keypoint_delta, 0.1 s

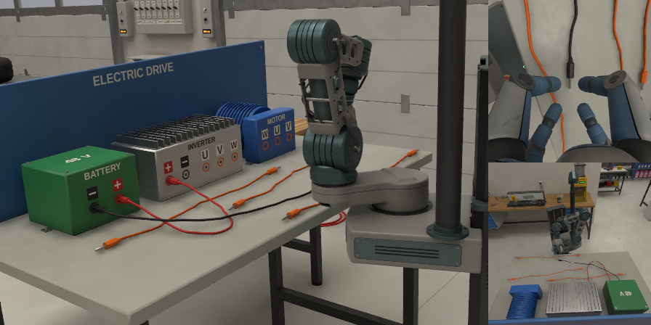R 204 474 1719, -21 96 19, 9 -18 98, 42, tips 0 -30 158, 30 0 157, 0 30 158, -30 0 157. Base. Camera 1431, -2 27 96, 100 6 0

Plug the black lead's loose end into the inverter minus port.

R473511507516500488515509480t500501500i500500500m500500500r500500500 B500500500
